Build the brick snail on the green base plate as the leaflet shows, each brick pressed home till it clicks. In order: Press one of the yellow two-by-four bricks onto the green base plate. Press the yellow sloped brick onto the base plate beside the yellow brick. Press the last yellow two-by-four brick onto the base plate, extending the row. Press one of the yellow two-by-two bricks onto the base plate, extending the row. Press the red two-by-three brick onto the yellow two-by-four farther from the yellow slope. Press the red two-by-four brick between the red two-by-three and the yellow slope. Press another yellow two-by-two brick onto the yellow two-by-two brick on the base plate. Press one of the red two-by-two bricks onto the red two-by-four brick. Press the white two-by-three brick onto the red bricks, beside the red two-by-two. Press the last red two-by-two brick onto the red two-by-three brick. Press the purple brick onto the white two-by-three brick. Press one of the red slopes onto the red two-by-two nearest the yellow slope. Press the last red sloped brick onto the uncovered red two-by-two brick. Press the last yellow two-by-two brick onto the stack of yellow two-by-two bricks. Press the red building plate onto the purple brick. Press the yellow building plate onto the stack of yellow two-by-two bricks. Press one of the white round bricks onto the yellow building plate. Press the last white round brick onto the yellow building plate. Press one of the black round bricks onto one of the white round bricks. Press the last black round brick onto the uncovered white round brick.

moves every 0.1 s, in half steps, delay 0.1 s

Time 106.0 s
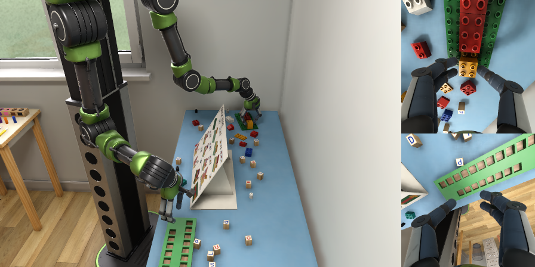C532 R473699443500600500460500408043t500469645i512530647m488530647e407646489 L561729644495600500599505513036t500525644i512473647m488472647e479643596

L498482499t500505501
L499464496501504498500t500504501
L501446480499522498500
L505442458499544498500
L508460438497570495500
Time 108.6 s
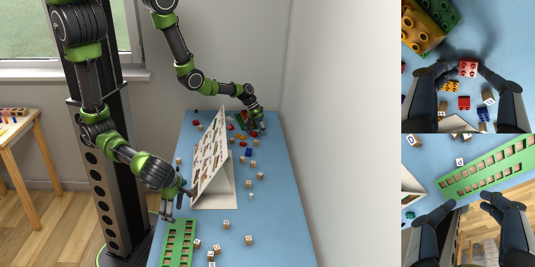C532 R474699443500600500460500408043t500469645i512530647m488530647e407646489 L565736624500600500579500439032t500525645i512476647m488476647e484642596

Lt500496500i500505500m500505500
Lt500494499i500504499m500505499
Lt500482493i500514495m500514495
Lt500470485i500523490m500523490
Lt500468483i500526489m500526489
L498494499t500468483i500527488m500527488
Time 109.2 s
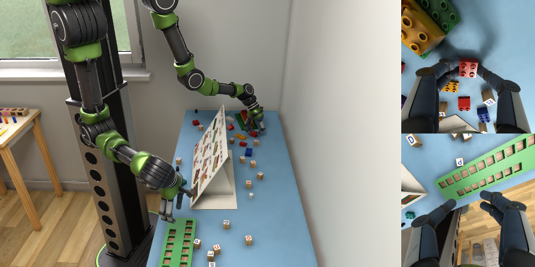C532 R474699443500600500460500408043t500469645i512530647m488530647e407646489 L565736624500600500579500439025t500521644i512479646m488479647e484642596

L498478499t500469484m500528488
L497458503
L494432521500492500500
L490414545500482500500
L483416580499464502500
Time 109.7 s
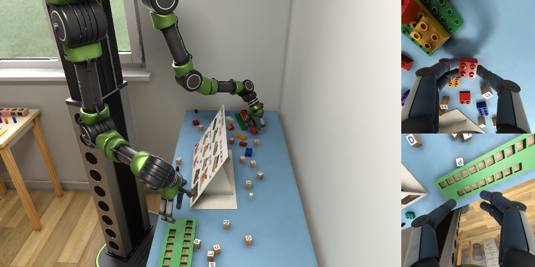C532 R474699443500600500460500408043t500469645i512530647m488530647e407646489 L565727627500600500581500442025t500521644i512479646m488479647e480643595

L479428610499448502500
L475448632499434504500
L474462644501426504500
L473470648501422504500
L473478648503426503500
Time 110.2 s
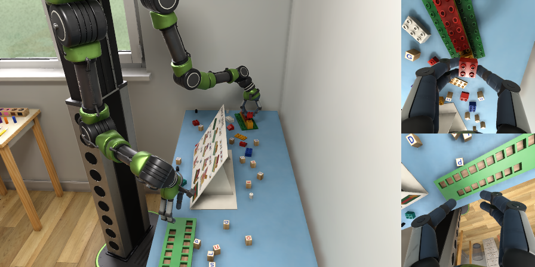C532 R473699443500600500460500408043t500469645i512530647m488530647e407646489 L561717651498600499598502481025t500521644i512479646m488479647e480642601

L475486640503436503500
L477498626503450503500
L482512592502468501500
L487524557502484501500
L493522525
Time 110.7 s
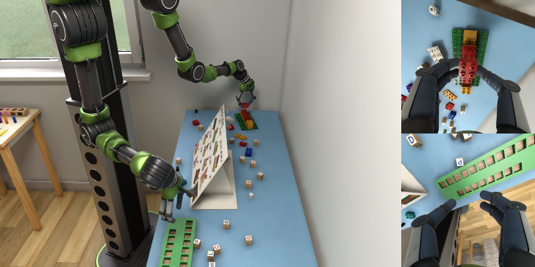C532 R474699443500600500460500408043t500469645i512530647m488530647e407646489 L557717674497600499599503513025t500521644i512479646m488479647e485638611

L495512509502498501500
hold
hold
Lt500470485
hold
L498500499
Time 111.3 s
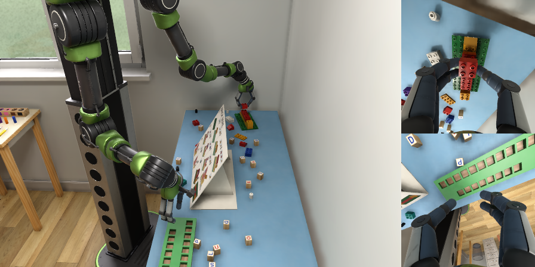C532 R474699443500600500460500408043t500469645i512530647m488530647e407646489 L557719675496600500599504514025t500521644i512479646m488479647e485637612

L499508498
L499518498499502502500
L499522498
L498520499
L498516499
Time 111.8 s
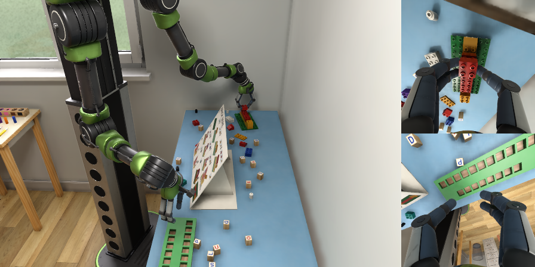C532 R474699443500600500460500408043t500469645i512530647m488530647e407646489 L557722675495600499599505513025t500521644i512479646m488479647e487636613

hold
L498506499
hold
hold
hold
hold
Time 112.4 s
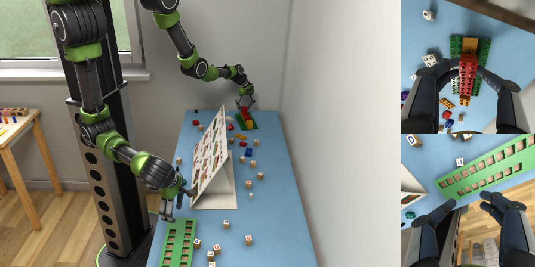C532 R474699443500600500460500408043t500469645i512530647m488530647e407646489 L557724675495600499599505513025t500521644i512479646m488479647e488636614

hold
L497500497
hold
L497506497
L497514497499500504500
L497522497498500506500
L499528498500500508500
L499528498498500508500
L497526497498500508500
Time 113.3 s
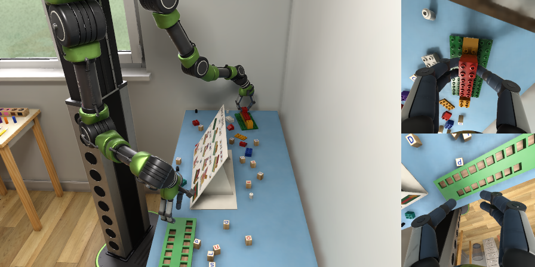C532 R473699442500600500460500408043t500469645i512530647m488530647e407646489 L557725675493600499599507514025t500520643i512478646m488478647e490634616

L495526497499500502500
L493522496499500496500t500477490i500521492m500522492
L493510496500500492500t500492497i500508498m500508498
L492496498t500501500i500500501m500500501
L494494498499500496500t500502500i500498500m500498500
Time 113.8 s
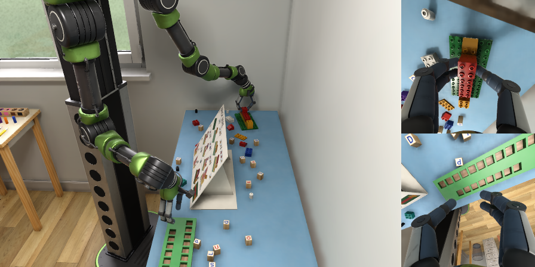C532 R473699442501600500460500408043t500469645i512530647m488530647e407646489 L557725675494600500599506514025t500520643i512477646m488477647e490634616

Lt500502500i500497500m500497500
L496494499t500503500i500496499m500496499
Lt500503500i500497500m500497500
hold
Lt500502501m500498500
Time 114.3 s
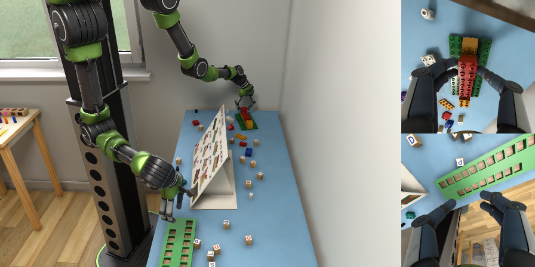C532 R474699443500600500460500408043t500469645i512530647m488530647e407646489 L557725675495600499599505514035t500525643i512473646m488473647e487636614

L498496499t500504502i500497500m500497500
L498480499t500505502
L492464498i500498500
L472446490501492498500
L443442483501482496500t500502500
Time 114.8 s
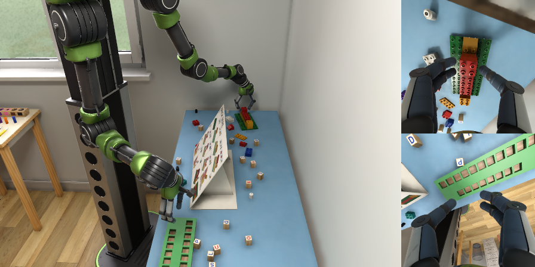C532 R474699443500600500460500408043t500469645i512530647m488530647e407646489 L556723675495600499599505514042t500529645i512470646m488470647e487637613

L412462473503470497500t500501500
L397492468502462494500
L401528469502458494500
L415554475502460494500
L441560482501470496500
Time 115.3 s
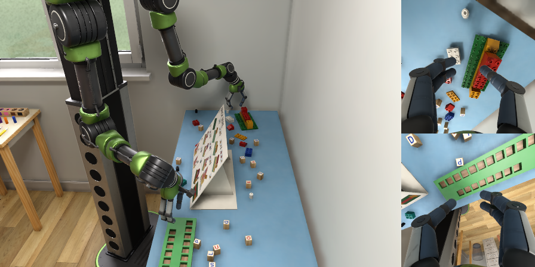C532 R473699443500600500460500408043t500469645i512530647m488530647e407646489 L542718671499600500595501532044t500531645i512470646m488470647e473644600

L459552489501480498500
L477534494
hold
hold
hold
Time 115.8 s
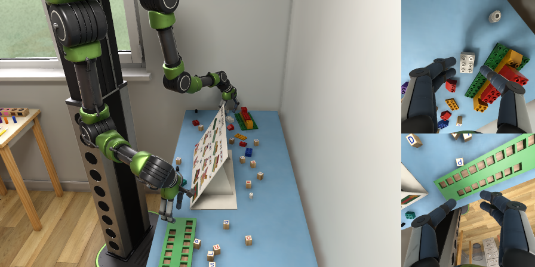C532 R474699443500600500460500408043t500469645i512530647m488530647e407646489 L534727669500600500589500545044t500531645i512470646m488470647e468645595

hold
hold
L499512498
L499524498502500501500
L499532498
L498534499
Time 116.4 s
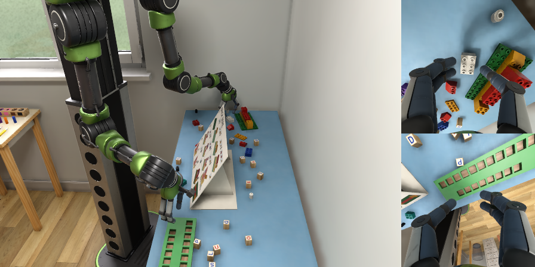C532 R473699443500600500460500408043t500469645i512530647m488530647e407646489 L534729668500600500589500545044t500531645i512470646m488470647e469645595

L498532499
L498528499t500496500i500504500m500505500
L498520499t500495500i500505500
L498514499m500505500
Lt500495500i500505500m500505500
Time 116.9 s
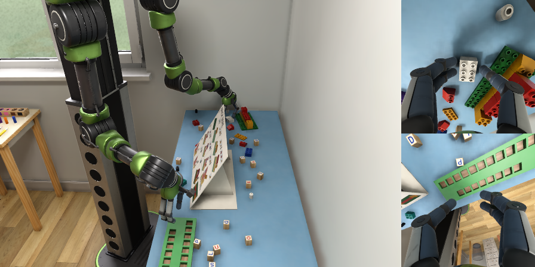C532 R474699443500600500460500408043t500469645i512530647m488530647e407646489 L533735668500600501589500545036t500527645i512474646m488474647e470644597

Lt500495500i500504500m500505500
Li500504500m500505500
Lt500501500i500505500m500505500
Lt500494498i500504499m500505498
Lt500481493i500513496m500514495
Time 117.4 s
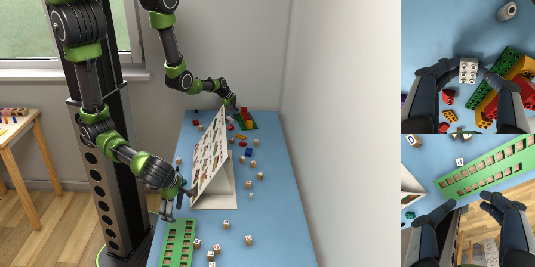C532 R473699443500600500460500408043t500469645i512530647m488530647e407646489 L533736668500600501589500545029t500525645i512479647m488479647e470644597

Lt500468484i500521491m500522490
Lt500467483i500525490m500525489
L498496499i500526489m500527489
L498482499t500470485m500527488
L500466500
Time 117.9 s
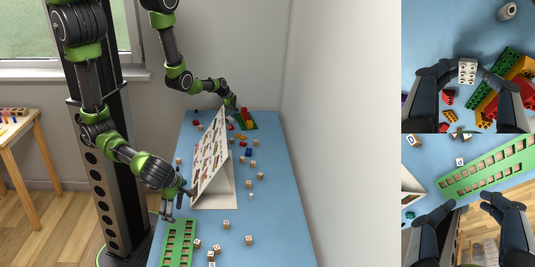C532 R474699443500600500460500408043t500469645i512530647m488530647e407646489 L534735668500600501589500545025t500520644i512478646m488479646e470645597

L506440500500504500500
L515422498499508502500
L538412498499520502500
L559414497499530504500
L580426496497538505500
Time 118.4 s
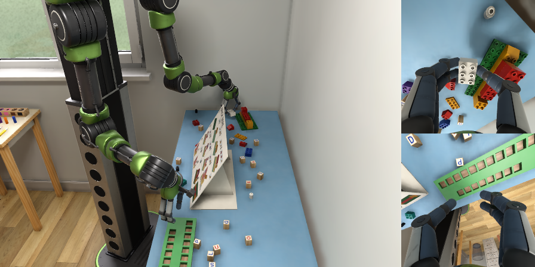C532 R473699443500600500460500408043t500469645i512530647m488530647e407646489 L538722668499600501593500538025t500521644i512478646m488479646e470645596

L590440495497542505500
L594460496497536503500
L588480496499528504500
L563500496499518502500
L536516497
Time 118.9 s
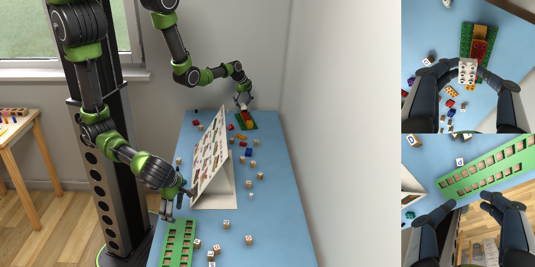C532 R474699443500600500460500408043t500469645i512530647m488530647e407646489 L555714667496600500598504517025t500521644i512478646m488479646e479642603

L513516497
L502510499
hold
hold
hold
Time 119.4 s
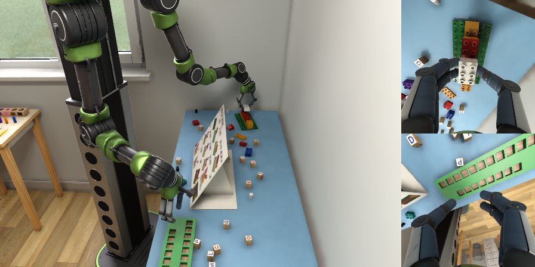C532 R473699443500600500460500408043t500469645i512530647m488530647e407646489 L558717667496600500599504514025t500521644i512478646m488479646e483640606

L498506499
L499514498501500502500
L499522498
L498528499
L498528501502500501500
L497524503t500471486i500527488m500528488
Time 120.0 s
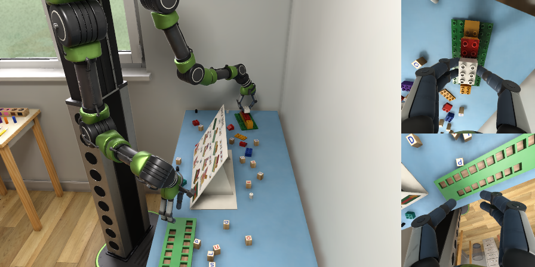C532 R474699443500600500460500408043t500469645i512530647m488530647e407646489 L558721667495600501599505514025t500521644i512478646m488479646e484639607

L498516501
L498510501
L498506499
hold
hold
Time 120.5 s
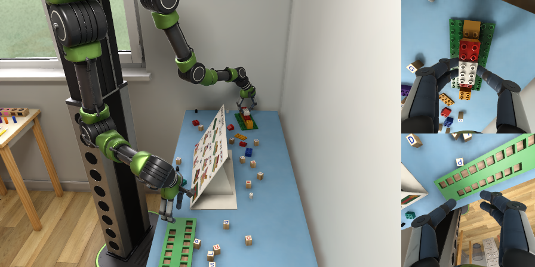C532 R474699443500600500460500408043t500469645i512530647m488530647e407646489 L558724668494600501599505514025t500521644i512479646m488479646e485639608

hold
Lt500477491i500521492m500521492
Lt500492498i500507498m500508498
Lt500501500i500499500m500499500
Lt500502500i500498500m500498500
L496498499t500503500i500497500m500497500
Lt500503500i500496500m500496500
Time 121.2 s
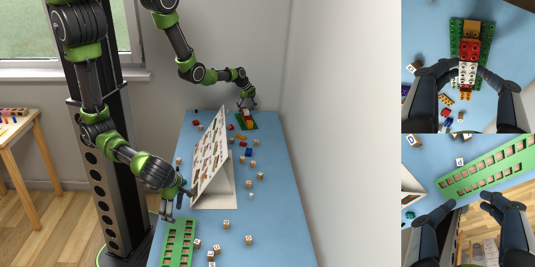C532 R474699443500600500460500408043t500469645i512530647m488530647e407646489 L558724668495600501599505514030t500523644i512476647m488476647e485639608

Lt500503500
Li500497500m500497500
Lt500502501m500498500
Lt500502501
L500494500t500502501i500499500m500499500
L502480501t500502500
